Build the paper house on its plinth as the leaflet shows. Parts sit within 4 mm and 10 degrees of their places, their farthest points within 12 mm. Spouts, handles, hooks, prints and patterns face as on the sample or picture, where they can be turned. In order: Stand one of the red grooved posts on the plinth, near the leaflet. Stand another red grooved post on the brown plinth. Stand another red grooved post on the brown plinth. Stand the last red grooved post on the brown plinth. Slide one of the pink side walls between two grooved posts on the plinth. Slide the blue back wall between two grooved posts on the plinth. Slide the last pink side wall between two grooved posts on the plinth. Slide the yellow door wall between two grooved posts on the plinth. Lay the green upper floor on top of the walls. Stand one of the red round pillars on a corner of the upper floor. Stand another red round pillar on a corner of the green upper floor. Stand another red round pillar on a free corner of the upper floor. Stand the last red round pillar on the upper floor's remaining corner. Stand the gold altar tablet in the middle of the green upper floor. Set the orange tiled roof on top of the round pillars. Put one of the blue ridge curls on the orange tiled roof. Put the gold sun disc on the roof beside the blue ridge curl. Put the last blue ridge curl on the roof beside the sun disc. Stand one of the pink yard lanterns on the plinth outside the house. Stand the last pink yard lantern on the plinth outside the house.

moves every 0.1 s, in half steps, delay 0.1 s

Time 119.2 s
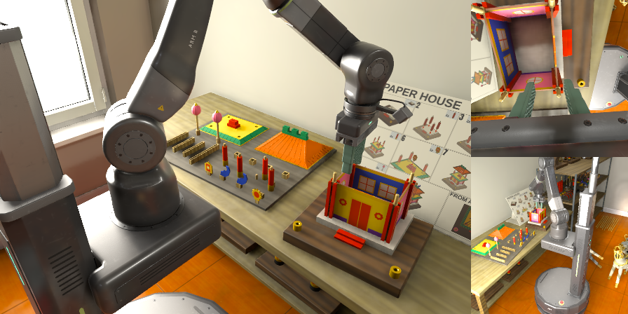C531 R561613432501600500437500422042e496488429

R449494599
R449500599500502500500
R451506598
R452510600
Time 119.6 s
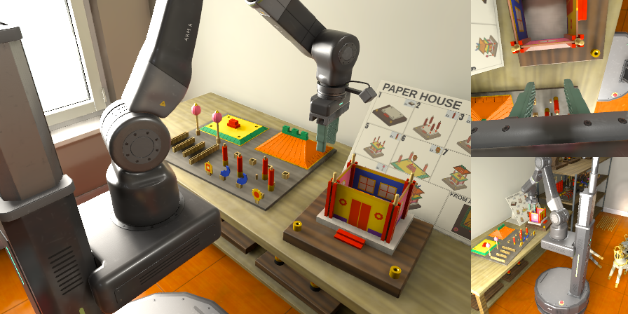C531 R551613450501600499436500423042e490487435

R451512598
R451514598
R452516597
R452518597
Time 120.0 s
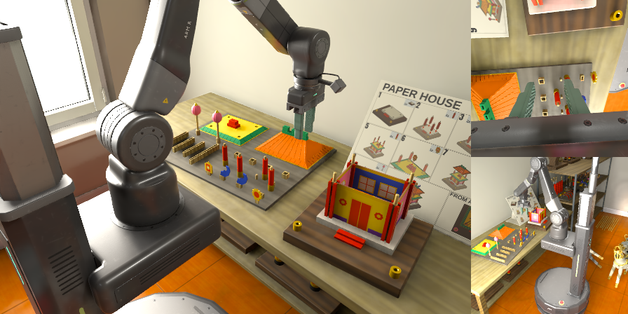C531 R541616472501600499436499423042e486488445

R452518597
R452520597
R452520597
R453522594
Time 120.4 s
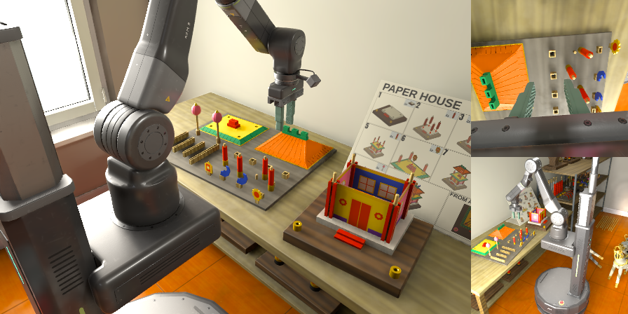C531 R530621495500600499436499423042e482492459

R453524594
R453524594503502500500
R453526594
R453526594
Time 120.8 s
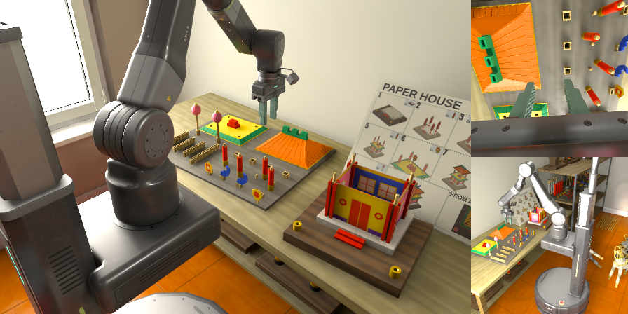C531 R521625513500600499435500424042e479496469

R453526594
R454528593
R454530593
R454530593
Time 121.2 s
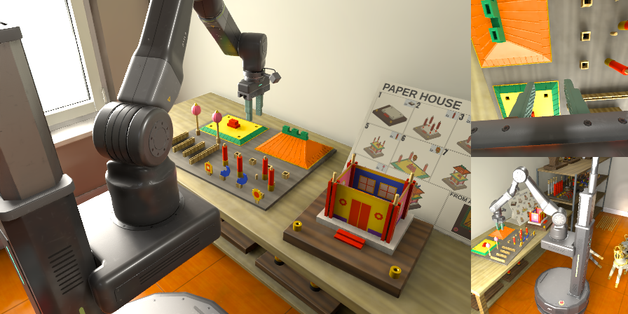C531 R511632534500600499435500424042e475504481

R454530593
R456534592
R456536589
R460538584
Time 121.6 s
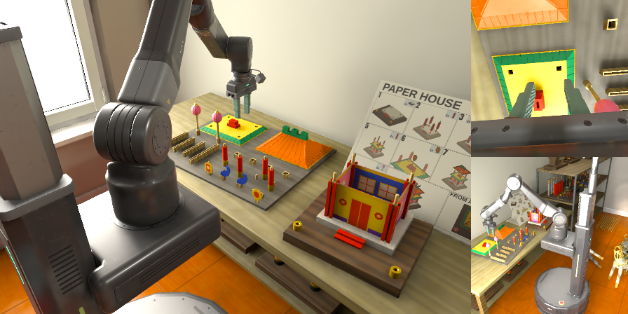C531 R501640556500600499435500424042e469518497

R464538573
R474532549
R485522526
R494510509
